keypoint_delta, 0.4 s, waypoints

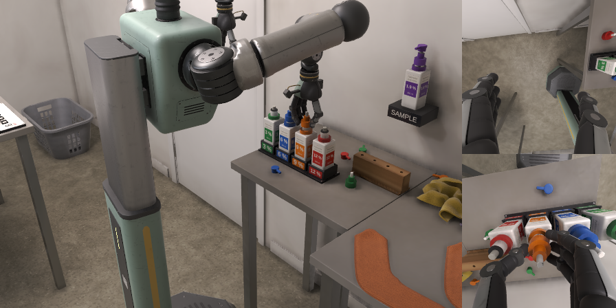R 230 695 1471, 0 100 0, -58 0 81, 31, tips 0 -24 145, 23 19 146, 0 24 147, -23 18 146. L -36 563 1848, 0 100 0, 48 0 -88, 126, tips 0 76 145, 23 -74 147, 0 -74 147, -23 -74 147. Base. Camera 1720, -2 48 88, 100 3 0

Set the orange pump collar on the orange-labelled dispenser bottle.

R499501500459500506542500493t500502500i500501500m500495499r500501500 L500500500500501500500500500
